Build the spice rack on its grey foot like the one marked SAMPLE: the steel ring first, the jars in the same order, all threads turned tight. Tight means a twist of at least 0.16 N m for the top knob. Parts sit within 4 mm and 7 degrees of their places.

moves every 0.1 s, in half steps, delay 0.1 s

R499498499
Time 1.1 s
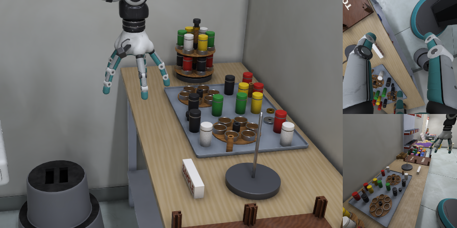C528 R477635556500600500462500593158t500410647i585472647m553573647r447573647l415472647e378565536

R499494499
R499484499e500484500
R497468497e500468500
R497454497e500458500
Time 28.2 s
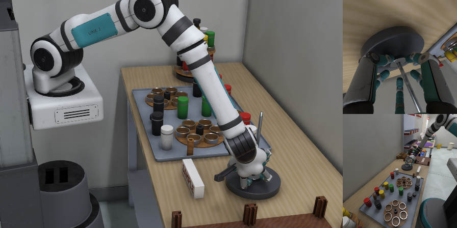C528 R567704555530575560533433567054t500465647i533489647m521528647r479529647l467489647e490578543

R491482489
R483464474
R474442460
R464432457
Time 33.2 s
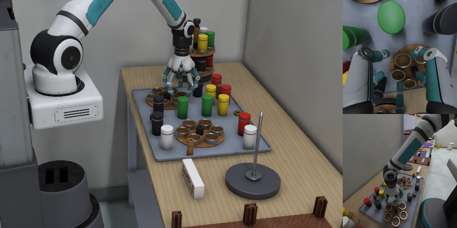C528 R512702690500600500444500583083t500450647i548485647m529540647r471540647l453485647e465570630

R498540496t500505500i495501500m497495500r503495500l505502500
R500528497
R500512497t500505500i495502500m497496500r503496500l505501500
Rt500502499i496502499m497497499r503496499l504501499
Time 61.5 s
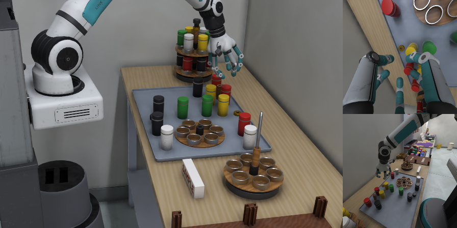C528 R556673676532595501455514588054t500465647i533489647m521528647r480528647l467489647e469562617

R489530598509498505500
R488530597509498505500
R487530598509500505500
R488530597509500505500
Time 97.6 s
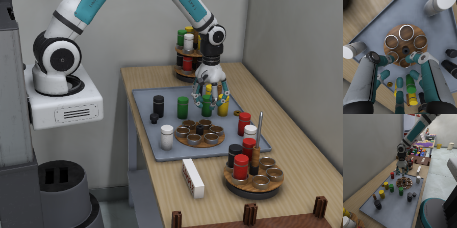C528 R536685634502600501475500597052t500466646i532490647m520527646r480528646l468489646e469553599

R493504604
R493506604
R491506602500502500500
R490504604500504500500
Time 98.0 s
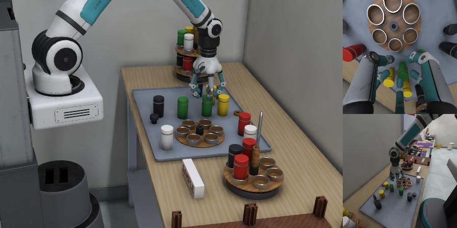C528 R535687657501600501477500597052t500466646i532490647m520527646r480528646l468489646e471559610

R490504604
R491506602501502501500
R493506604501502501500
R493504604
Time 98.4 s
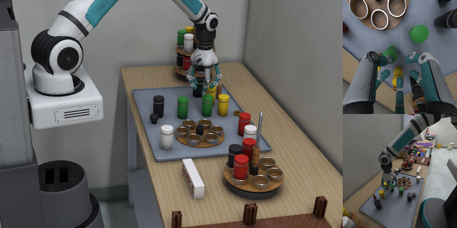C528 R533689683500600500480500598052t500466646i532490647m520527646r480528646l468489646e472571625

R491504602501504499500
R491504597
R493504585501502501500
R494504570501502501500
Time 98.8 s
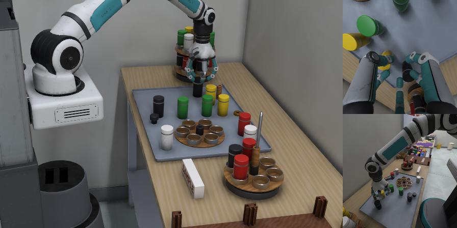C528 R532690702501600500482500598052t500466646i532490647m520527646r480528646l468489646e472581633

R494502551
R496500534
R498498517
hold
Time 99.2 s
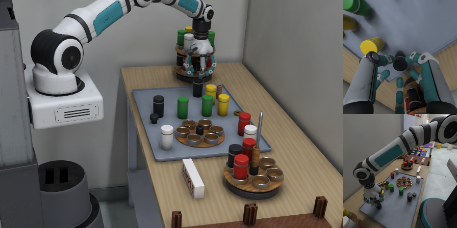C528 R531691714500600500483500598052t500466646i532490647m520527646r480528646l468489646e472591639

hold
hold
hold
hold
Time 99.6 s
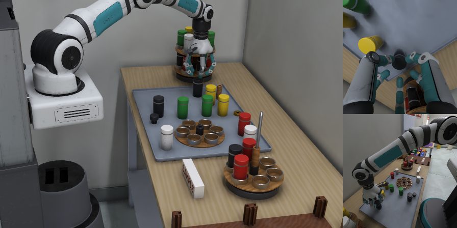C528 R531691715500600500483500598052t500466646i532490647m520527646r480528646l468489646e472592640

R500496494
hold
hold
hold
R500516497
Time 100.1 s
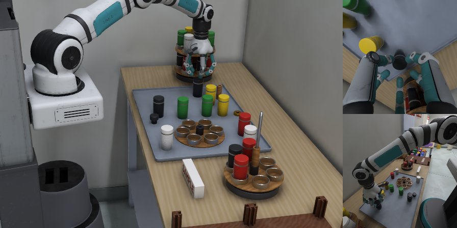C528 R531691715500600500483500598052t500466646i532490647m520527646r480528646l468489646e472592639

R500532497t500501500i498500500m499499500r501499500l501500500
R498536496t500504500i495501500m497496500r503496500l504501500
R497526497
R497514497t500504500i495502500m497496500r503496500l504502500
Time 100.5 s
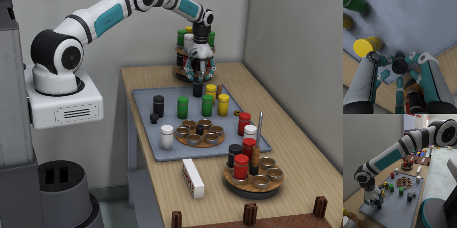C528 R532696715500600500483500598049t500467646i531490647m519526646r481527646l469490646e473595640

Rt500502500i499501500m500499500r501499500l501501500
R500498497t500504499i494502498m497495498r503495498l505502498
Rt500501500i499500500m499499500r501499500l501500500
Rt500503500i496501500m497497500r502497500l503501500
Rt500501500i497501499m499498500r501498500l502500500
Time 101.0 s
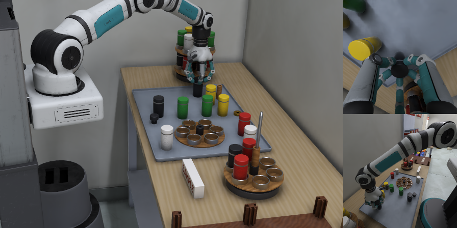C528 R532698715500600500483500598038t500472646i526492647m516522647r484522646l473491646e473596641

Rt500507497i489504495m494491495r506491495l510503496
Rt500513494i482506490m490485491r511485491l517505491
Rt500514493i480506489m489484490r512484490l519506490
Ri481506490
Rl517506491
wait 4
R499494499
hold
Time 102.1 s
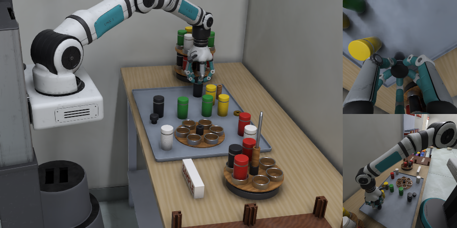C528 R532699715500600500483500598035t500474646i524492646m515520645r485520645l475492645e473596641

hold
hold
R498474496
R498448496
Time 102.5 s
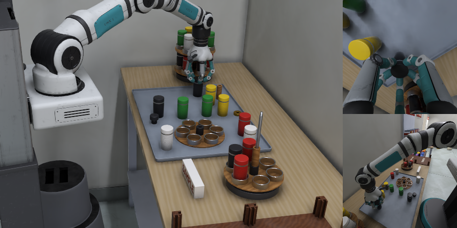C528 R531698715500600500483500598035t500474646i524492646m515520645r485520645l475492645e473596641

R500418497
R501400493
R510398474500506500500
R519412449499512499500
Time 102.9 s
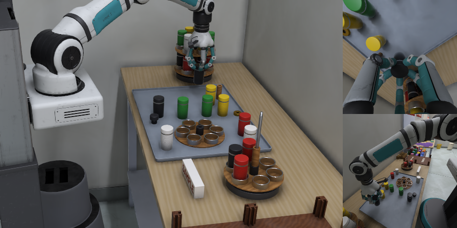C528 R532681714500600500483500599035t500474646i524492646m515520645r485520645l475492645e471588638

R529444423497520500500
R538474405499528501500
R541494395499530501500
R543498393500530500500
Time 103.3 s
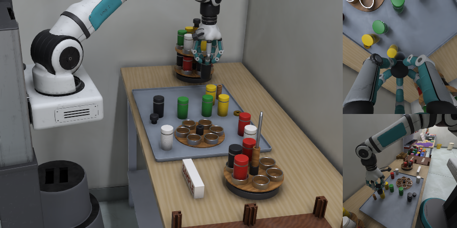C528 R539671697500600499500501600035t500474646i524492646m515520645r485520645l475492645e472575629

R541500395500528500500
R541500395497528500500
R541500395497528500500
R541500395500530500500
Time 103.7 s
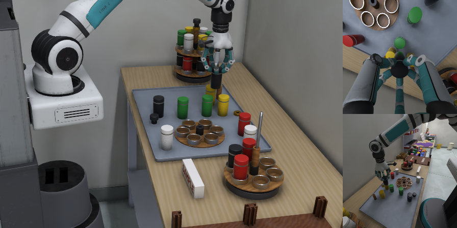C528 R548672675500600499520501598035t500474646i524492646m515520645r485520645l475492645e474568619

R543498393500530500500
R544498394497528500500
R543500396497528500500
R541502395499528499500
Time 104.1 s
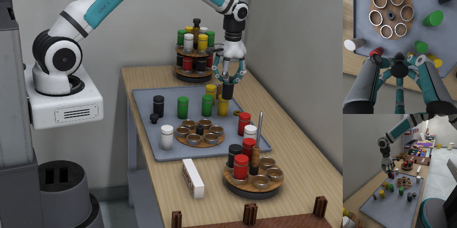C528 R557672653499600499541502591035t500474646i524492646m515520645r485520645l475492645e478564609

R541500395499528499500
R543498396500528500500
R541500395499530501500
R543500393497530500500
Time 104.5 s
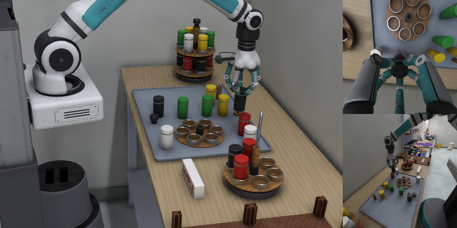C528 R566673631499600499559502581035t500474646i524492646m515520645r485520645l475492645e481563600

R543500396499528499500
R543500396499528499500
R541500395500530500500
R541500395500530500500
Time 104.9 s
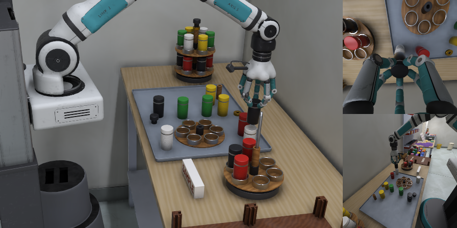C528 R575674609498600498575503566035t500474646i524492646m515520645r485520645l475492645e486565591

R539500395497532500500
R533502395497532500500
R524500395499530499500
R512502397499524499500
